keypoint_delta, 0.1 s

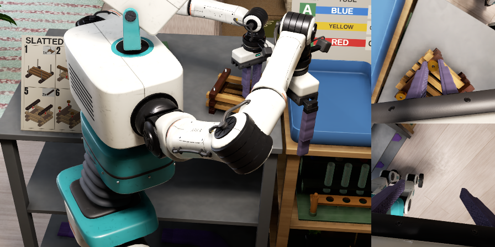R 222 846 1088, 0 100 0, 45 0 -89, 128. L 208 1113 1636, 0 100 0, -86 0 -51, 23. Base. Camera 2033, 0 60 80, 100 0 0

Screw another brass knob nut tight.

R500500500 L500500500517500521483500480 B500500500
